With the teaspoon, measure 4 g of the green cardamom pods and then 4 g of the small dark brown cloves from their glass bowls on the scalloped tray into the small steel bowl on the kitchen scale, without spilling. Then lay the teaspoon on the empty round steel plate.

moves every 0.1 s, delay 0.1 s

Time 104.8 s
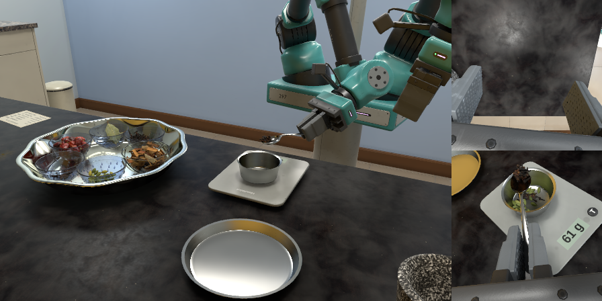C524 R544578448421551466460500592008 L577548399476596517557500582093

R498501499507500483500
R495499499510500479500
R493496498511500477500
R492492497510501476500
R490489496510501476500
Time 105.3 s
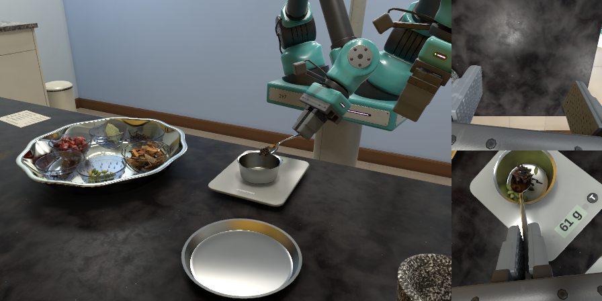C524 R542578447439575474460499592008 L577548399476596517557500582093

R489489495510500477500
R487490494511500477500
R486490494511500477500
R486490494510500477500
R485490494510500477500
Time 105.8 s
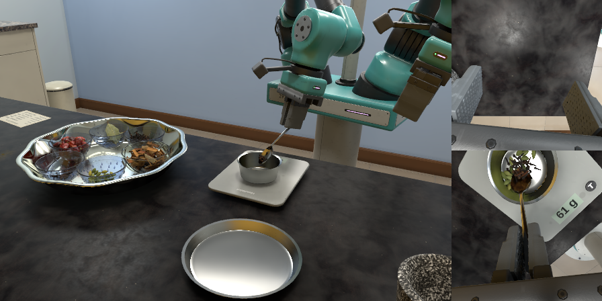C524 R535572444482598493461499592008 L577548399476596517557500582093

R484491494511500477500
R484494494510499478500
R484495493509499479500
R488497495507500484500
R493499497504500491500
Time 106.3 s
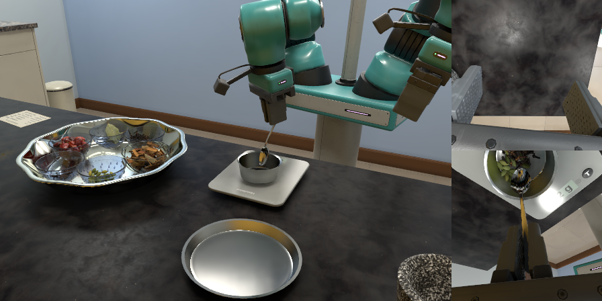C524 R527567440524597511460500592008 L577548399476596517557500582093

R498498499501500499500
R503497502498501505500
R510493505494501513500
R516490508491500520500
R517489510490500524500
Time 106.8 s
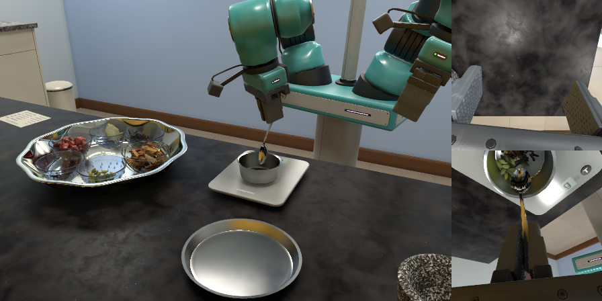C524 R526566440526596512461499592008 L577548399476596517557500582093

R513490512489501525500
R500493516490503520500
R482496520492506513500
R464498523494509505500
R453498525495510500500
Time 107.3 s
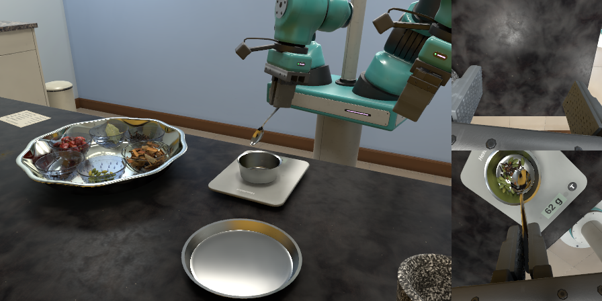C524 R530562448486599494464501593008 L577548399476596517557500582093

R447500526496511497500
R446500527496512497500
R447499527497512497500
R447498527497512497500
R448500525496512498500
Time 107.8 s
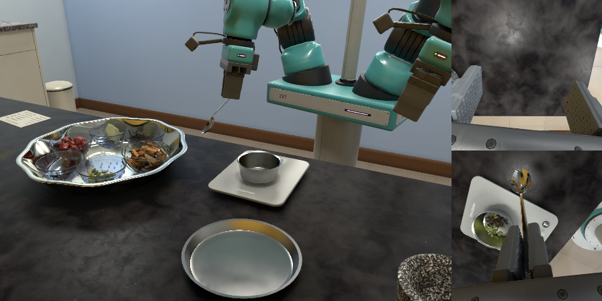C524 R501561463486598488486510598008 L577548399476596517557500582093

R447500526496512498500
R451504523495515496500
R458507517493519495500
R464511512493522495500
R471513508493522495500
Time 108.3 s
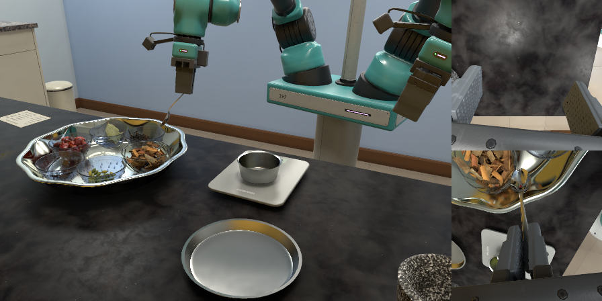C524 R474562476488598482514519597008 L577548399476596517557500582093

R480511505494518496500
R487507503496512498500
R494503501498505499500
hold
R500500500500500500500
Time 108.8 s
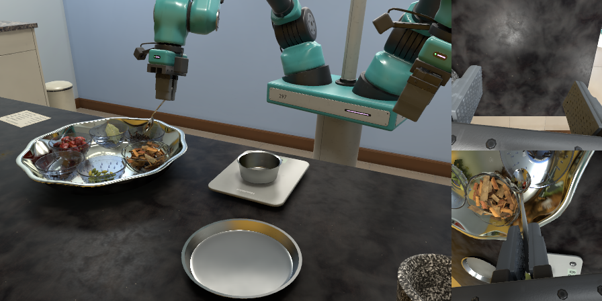C524 R464567478489597477542526587008 L577548399476596517557500582093

hold
hold
R501503500
R501507500499500500500
R501514501499501501500
R501521502498501502500
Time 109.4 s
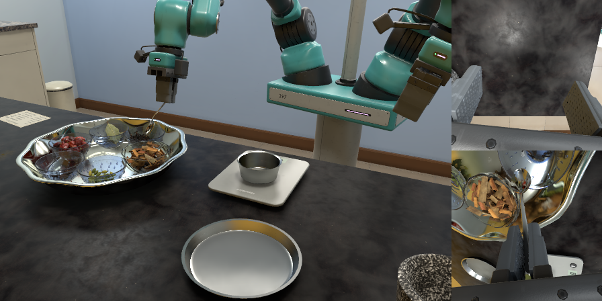C524 R464569478489596476542527587008 L577548399476596517557500582093

R502523502498501504500
R503521502499500506500
R504519503500500508500
R503517504499500508500
R501514507499500509500
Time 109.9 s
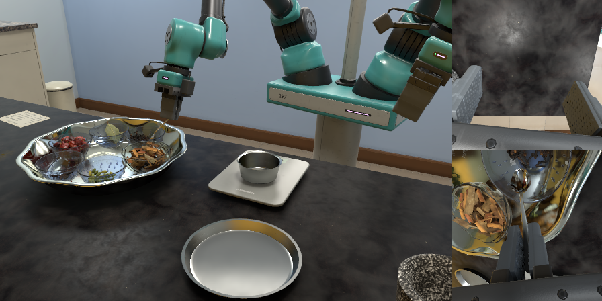C524 R466581480478594475540532586008 L577548399476596517557500582093

R499511509499500509500
R498508510500499508500
R496507512501498506500
R496505511506495504500
R496503509511490502500
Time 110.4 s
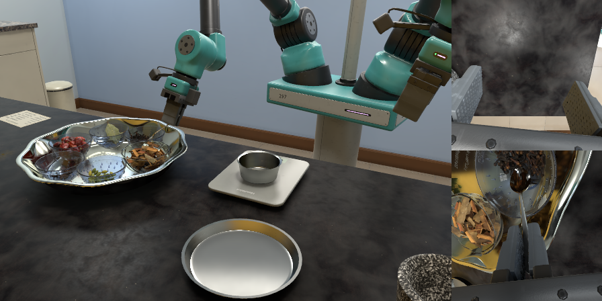C524 R465585485465590475532537587008 L577548399476596517557500582093

R497502507516486502500
R498502506520483503500
R500501506520484505500
R499500508518486506500
R499499508512490508500
